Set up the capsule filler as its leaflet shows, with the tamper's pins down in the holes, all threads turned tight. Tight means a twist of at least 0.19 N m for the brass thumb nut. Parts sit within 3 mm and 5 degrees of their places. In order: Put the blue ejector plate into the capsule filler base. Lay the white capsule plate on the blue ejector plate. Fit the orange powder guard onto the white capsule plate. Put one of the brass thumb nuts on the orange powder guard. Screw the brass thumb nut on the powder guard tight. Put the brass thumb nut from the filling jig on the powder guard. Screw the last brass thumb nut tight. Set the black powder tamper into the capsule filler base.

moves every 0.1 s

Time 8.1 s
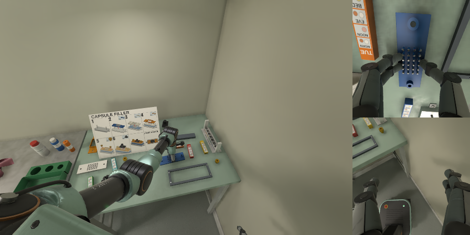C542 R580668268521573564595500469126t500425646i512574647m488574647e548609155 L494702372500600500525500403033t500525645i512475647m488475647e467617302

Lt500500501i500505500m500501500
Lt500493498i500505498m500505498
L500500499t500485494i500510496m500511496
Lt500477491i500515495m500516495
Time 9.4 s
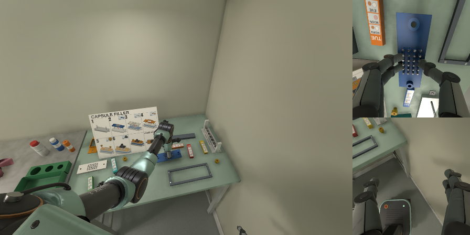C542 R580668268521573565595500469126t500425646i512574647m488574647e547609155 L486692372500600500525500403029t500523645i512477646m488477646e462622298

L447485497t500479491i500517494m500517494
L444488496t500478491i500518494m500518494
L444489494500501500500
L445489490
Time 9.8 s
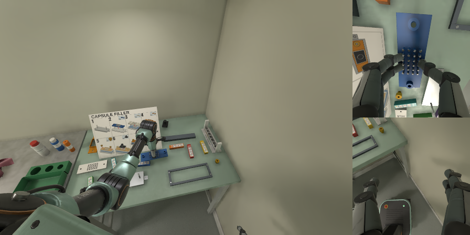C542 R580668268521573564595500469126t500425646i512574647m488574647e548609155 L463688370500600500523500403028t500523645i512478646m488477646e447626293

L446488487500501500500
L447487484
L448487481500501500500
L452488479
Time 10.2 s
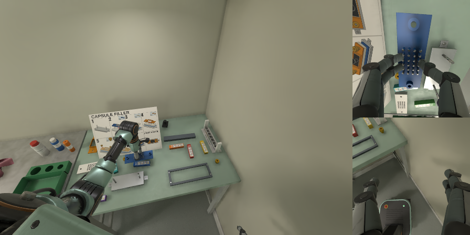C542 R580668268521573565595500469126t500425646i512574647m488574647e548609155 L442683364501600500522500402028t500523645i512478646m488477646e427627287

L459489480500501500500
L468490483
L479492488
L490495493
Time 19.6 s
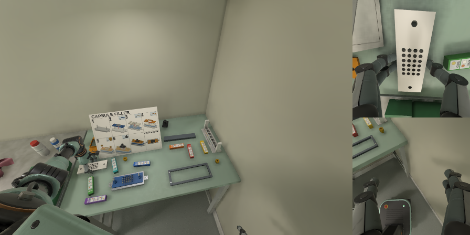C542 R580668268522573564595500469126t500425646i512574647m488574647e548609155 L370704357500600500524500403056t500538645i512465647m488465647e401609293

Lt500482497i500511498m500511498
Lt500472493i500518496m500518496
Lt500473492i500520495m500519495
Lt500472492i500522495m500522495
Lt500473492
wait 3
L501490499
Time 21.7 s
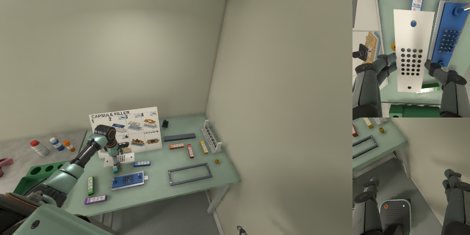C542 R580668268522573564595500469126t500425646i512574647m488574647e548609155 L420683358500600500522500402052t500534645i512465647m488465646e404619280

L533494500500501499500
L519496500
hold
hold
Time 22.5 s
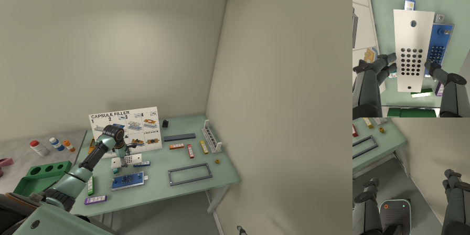C542 R580668268522573564595500469126t500425646i512574647m488574647e548609154 L430681353500600500521500402052t500534645i512465647m488465646e407622276

L503495456
L503501459
L503507468
L502512480500500500500
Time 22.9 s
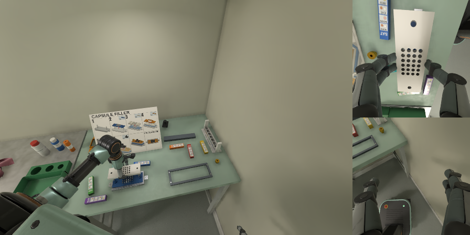C542 R580668268522573565595500469126t500425646i512574647m488574647e548609155 L431682338500600501521500402052t500534645i512465647m488465646e398619266

L502513491
L501508498
hold
L500499499
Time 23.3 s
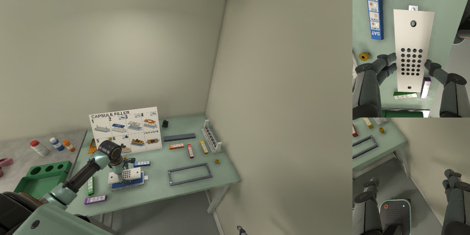C542 R580668268522573564595500469126t500425646i512574647m488574647e548609155 L431686335500600501521501402052t500534645i512465647m488465646e399620262

hold
L501499499
hold
L501500500
L501502500
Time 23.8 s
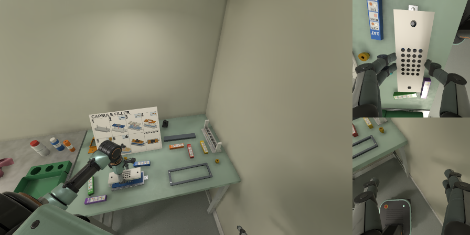C542 R580668268522573564595500469126t500425646i512574647m488574647e548609155 L431686335500600501521500402052t500534645i512465647m488465646e399621263

L501503500
L501504499
L500504499
L500504499
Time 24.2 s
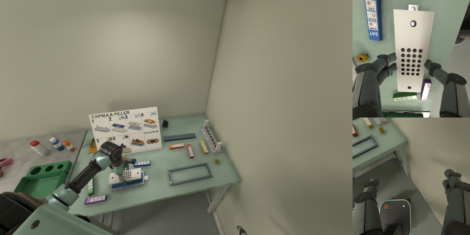C542 R580668268522573564595500469126t500425646i512574647m488574647e548609155 L431688335500600501521500402052t500534645i512465647m488465646e400622262

L501504499
L501504499
L501504499
L500503499
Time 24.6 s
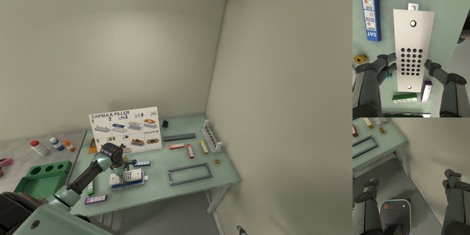C542 R580668268522573564595500469126t500425646i512574647m488574647e548609155 L431690335500600501521500402052t500534645i512465647m488465646e402623262

L500502499
L500501499
L501502499
L501504499
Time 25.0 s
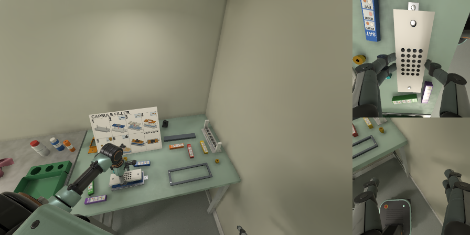C542 R580668268522573565595500469126t500425646i512574647m488574647e548609155 L431691336500600501521501402052t500534645i512465647m488465646e402623262

L500506499
L500499500
hold
hold
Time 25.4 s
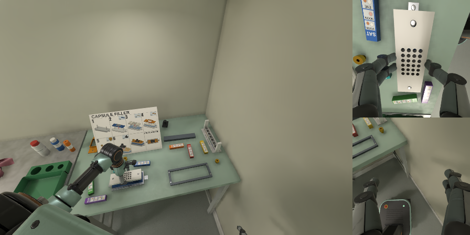C542 R580668268522573565595500469126t500425646i512574647m488574647e548609155 L431691336500600501521501402052t500534645i512465647m488465646e402623262

hold
hold
hold
L500498499
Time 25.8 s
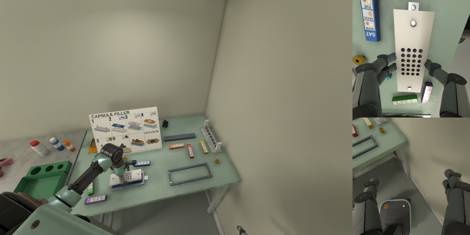C542 R580668268522573564595500469126t500425646i512574647m488574647e548609155 L431691335500600501521500402052t500534645i512465647m488465646e402623262

L500498498501500499500
L501499498
hold
L501499500
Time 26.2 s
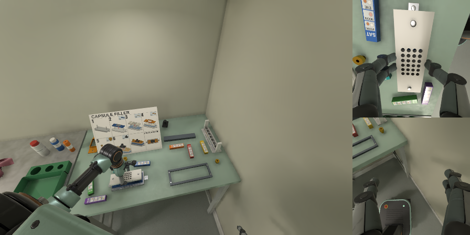C542 R580668268522573564595500469126t500425646i512574647m488574647e548609155 L432691335501600501521501402052t500534645i512465647m488465646e402623261

L500499500
L500499500
hold
L499499499
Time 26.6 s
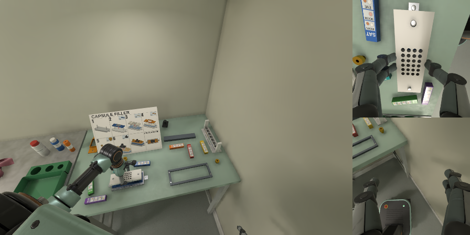C542 R580668268522573565595500469126t500425646i512574647m488574647e548609155 L431691335501600501521501402052t500534645i512465647m488465646e402623261

hold
L500499498
hold
L500500499
L500501499
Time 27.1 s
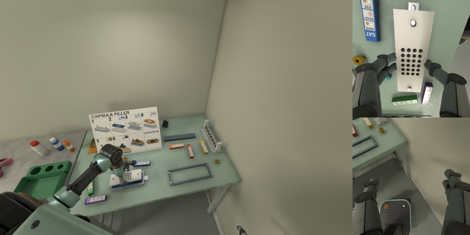C542 R580668268522573564595500469126t500425646i512574647m488574647e548609155 L431691335501600501521501402052t500534645i512465647m488465646e401623261

L500501499
L500502499
L500504499
L500505499
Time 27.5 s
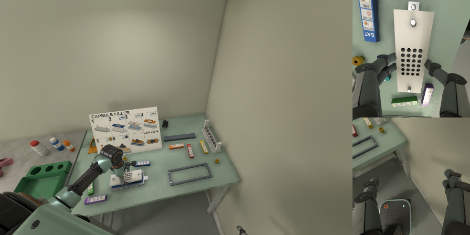C542 R580668268522573564595500469126t500425646i512574647m488574647e548609155 L431693335501600501521501402052t500534645i512465647m488465646e402623261

L500505499
L500505499
L500505499
hold
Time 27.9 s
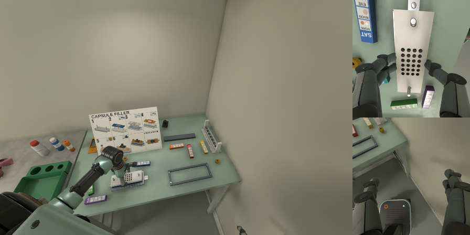C542 R580668268522573564595500469126t500425646i512574647m488574647e548609155 L431695335501600501521501402052t500534645i512465647m488465646e404624261

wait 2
Lt500478494i500518496m500517497
Lt500492498i500507499m500507499
L500499499t500501500i500499500m500499500
L500497499t500502500i500498500m500498500
L500489499t500503500i500497500m500497500
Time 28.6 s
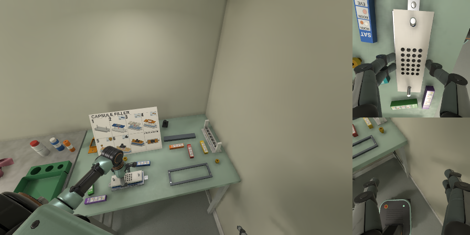C542 R580668268522573564595500469126t500425646i512574647m488574647e548609155 L431695335501600501521501402057t500536645i512463647m488463647e404624261

L500480499501499500500t500504500i500497500m500497500
L500476499504496501500t500511500i500490500m500490500
L500478499507493501500t500518500i500482500m500482500
L501479499510490501500t500525501i500476500m500477500
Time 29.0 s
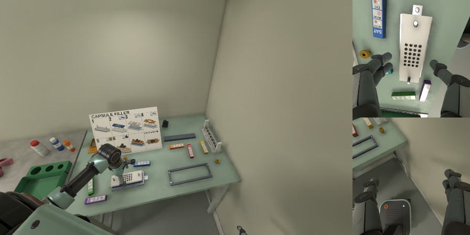C542 R580668268522573565595500469126t500425646i512574647m488574647e548609155 L431686335500600508527508404084t500550645i512450647m488450647e398620260

L501479498512488501500t500521501i500480500m500479500
L501479498513487501500t500513500i500487499
L501479498513487500500t500506499
L501479498514487499500
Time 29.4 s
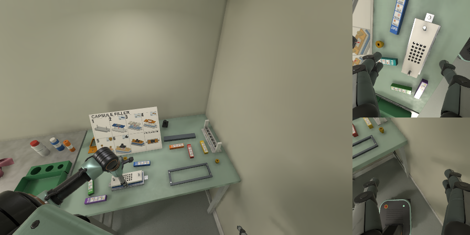C542 R580668268522573565595500469126t500425646i512574647m488574647e548609155 L431678335496596526544525414117t500567646i512433647m488433647e390613256

L501480498514487499500
L501480499514487499500
L501480499514487498500
L501480498514488497500
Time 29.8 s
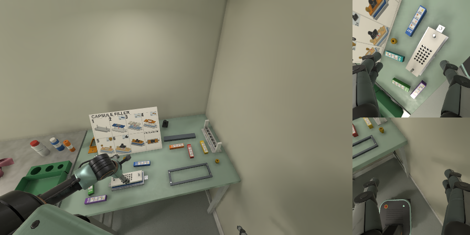C542 R580668268522573565595500469126t500425646i512574647m488574647e548609155 L431669335492590544559540430119t500568645i512433646m488433647e384606252

L501480498514489497500
L501480499514489496500
L500480499514489496500
L501480499511491496500
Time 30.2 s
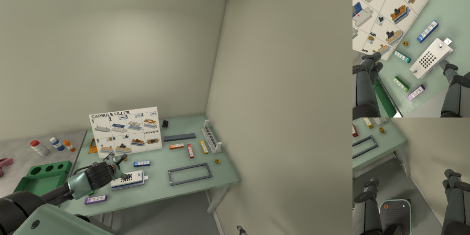C542 R580668268522573565595500469126t500425646i512574647m488574647e548609155 L431661335488580559571548449119t500568645i512433646m488433647e379600250

L501482499508494497500
L501489500
L500496500
hold
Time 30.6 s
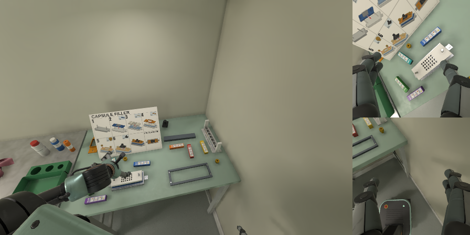C542 R580668268522573565595500469126t500425646i512574647m488574647e548609155 L431657335488577562574549454119t500568645i512433646m488433647e377596252

hold
B501500500
B506503503
B517508508
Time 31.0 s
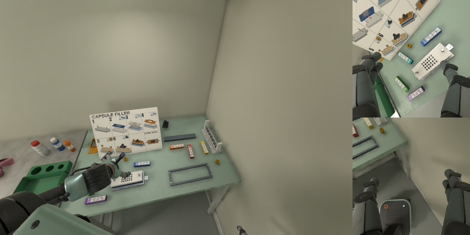C542 R580668269522573565595500469126t500425646i512574647m488574647e548609156 L431657336488577563574549454119t500568645i512433646m488433647e377595253

B529515513
B541520518
B550525522
B556528525
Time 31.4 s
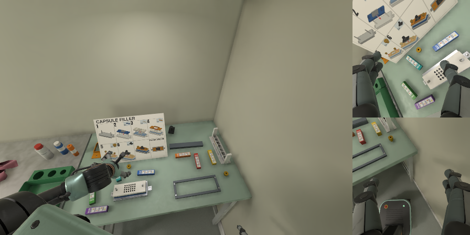C542 R580668269521573565595500469126t500425646i512574647m488574647e548610153 L431657336488577562574549454119t500568645i512433646m488433647e378596251

B559530526
B558529526
B556528525
B551525524
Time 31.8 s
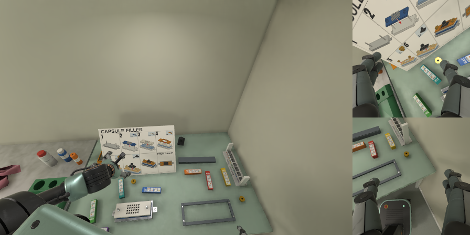C542 R580668268522573564595500469126t500425646i512574647m488574647e548609151 L431657335488577562574549454119t500568645i512433646m488433647e377595249

B543521520
B533516515
B521511509
hold
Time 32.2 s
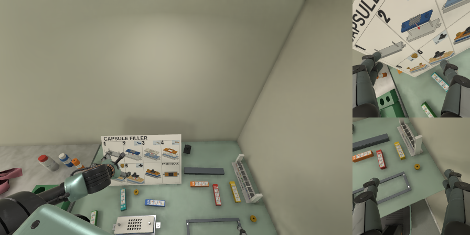C542 R580668267522574564595499469126t500425646i512574647m488574647e548609152 L431658334488578562574549453119t500568645i512433646m488433647e377595249

hold
hold
hold
hold
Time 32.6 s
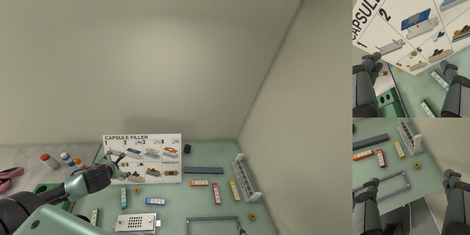C542 R580668269522573565595500469126t500425646i512574647m488574647e548609157 L431657336488577563574549454119t500568645i512433646m488433647e376595254

hold
hold
hold
hold
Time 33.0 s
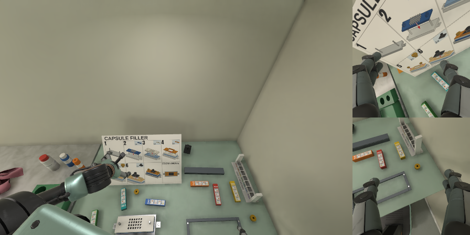C542 R580668268522573564595500469126t500425646i512574647m488574647e548609155 L431657335488577562574549454119t500568645i512433646m488433647e377595251

hold
L493509494500501501500
L484521490
L473532485497498501500
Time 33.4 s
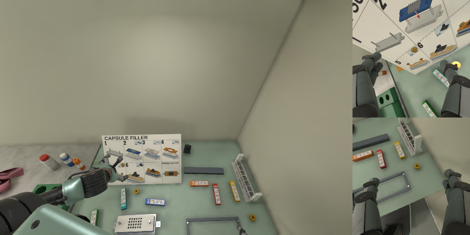C542 R580668268522573565595500469126t500425646i512574647m488574647e548609155 L427663332487577562573550453119t500568645i512433646m488433647e375592252

L467535482495494500500
L462533478495490500500
L459530475495487501500
L457526473496485502500
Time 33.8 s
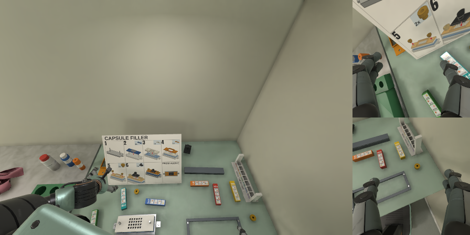C542 R580668268522573565595500469126t500425646i512574647m488574647e548609155 L411677323478581554579547461119t500568645i512433646m488433647e372585251

L456523474496483502500
L455521477497482501500
L454520484497482500500
L459518500497484498500
